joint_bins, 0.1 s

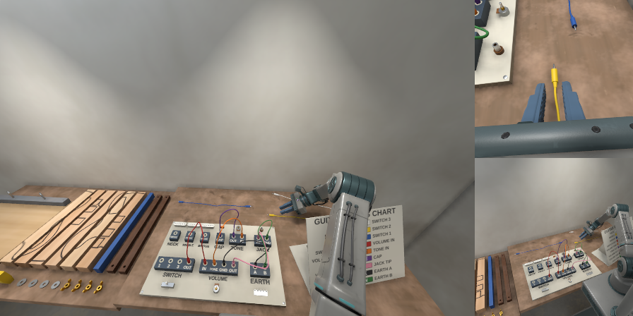R joints 27 60 7 80 44 69 43, 623 -62 59, 3 77 -64, 100 -4 0, 21. Torso joints 586. Base. Camera 13 155 769, 85 5 -53, 6 -100 0

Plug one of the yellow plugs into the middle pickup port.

126 129 129 130 130 124 128 49 128 128 128 128
